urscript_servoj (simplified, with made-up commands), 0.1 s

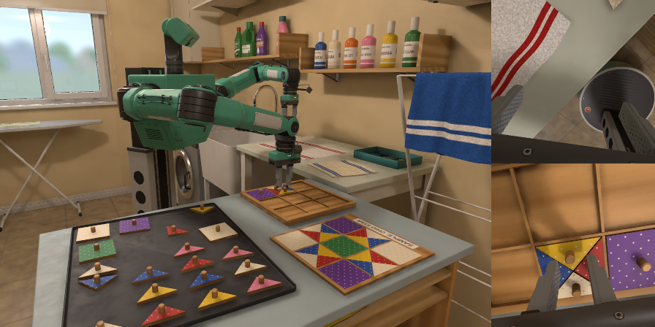R joints 93 20 -105 95 -88 76 104, 573 -33 54, 0 -1 -100, -49 -87 1, 31. L joints -9 105 17 127 107 -87 40, 406 413 221, 0 0 -100, 0 -100 0, 110. Torso joints 639. Base. Camera 1021 -1093 439, -48 84 -26, 87 50 -1
right: servoj([1.6250, 0.3560, -1.8352, 1.6589, -1.5438, 1.3320, 1.8097])
right: rq_move(183)
left: servoj([-0.1615, 1.8344, 0.3041, 2.2173, 1.8589, -1.5197, 0.7018])
left: rq_move(0)
set_torso([0.639])
set_base([0.000, 0.000, 0.0000])

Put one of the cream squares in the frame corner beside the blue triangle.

right: servoj([1.6529, 0.4259, -1.8283, 1.7343, -1.5341, 1.3480, 1.8211])
right: rq_move(184)
left: servoj([-0.1625, 1.8363, 0.3053, 2.2182, 1.8600, -1.5186, 0.7032])
set_base([0.000, 0.000, 0.0005])
